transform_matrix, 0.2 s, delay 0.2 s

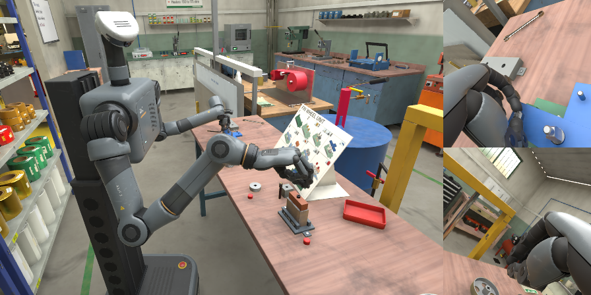R 608 -338 1117, 63 -14 -77, 75 -16 64, 0, tips 17 41 123, 24 52 125, 6 50 124, -13 41 61. L 395 586 880, 0 0 -100, -29 -96 0, 1, tips 17 -33 107, 25 -56 109, 6 -44 73, -13 -40 65. Base. Camera 426 -886 1485, -4 90 -44, 100 3 -3
right matrix: 0.206 0.753 0.625 0.608 0.979 -0.155 -0.136 -0.338 -0.005 0.640 -0.769 1.117; gripper: 0.000; thumb: 0.017 0.041 0.123; index: 0.024 0.052 0.125; middle: 0.006 0.050 0.124; ring: -0.013 0.041 0.061
left matrix: 0.957 -0.291 0.002 0.395 -0.291 -0.957 0.003 0.586 0.001 -0.003 -1.000 0.880; gripper: 0.001; thumb: 0.017 -0.033 0.107; index: 0.025 -0.056 0.109; middle: 0.006 -0.044 0.073; ring: -0.013 -0.040 0.065
base: 0.000 0.000 0.000

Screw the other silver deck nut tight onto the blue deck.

right matrix: 0.206 0.753 0.625 0.608 0.979 -0.155 -0.135 -0.338 -0.005 0.640 -0.769 1.117; thumb: 0.017 0.044 0.122; index: 0.024 0.050 0.124; middle: 0.006 0.049 0.124; ring: -0.013 0.042 0.061
left matrix: 0.926 -0.378 0.001 0.395 -0.378 -0.926 0.001 0.586 0.000 -0.002 -1.000 0.882; gripper: 0.000; thumb: 0.021 -0.054 0.097; index: 0.024 -0.036 0.095; middle: 0.006 -0.044 0.068; ring: -0.013 -0.040 0.060
base: 0.000 0.000 -0.001
